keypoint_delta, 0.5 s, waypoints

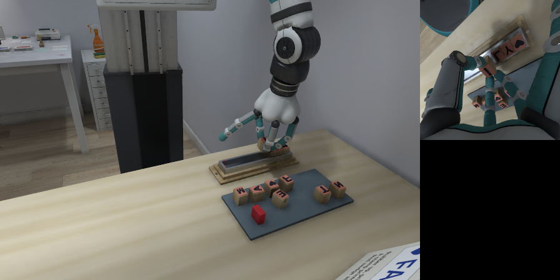R 159 361 588, -6 99 14, 41 15 -90, 24, tips 0 -27 146, 111 -36 130, 8 13 148, -10 14 148, -111 -36 130. Camera 441, 2 52 85, 100 -4 0

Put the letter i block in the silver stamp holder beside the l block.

R496519506514506474502498502t500504498i500500500m499496499r500499500l500500500
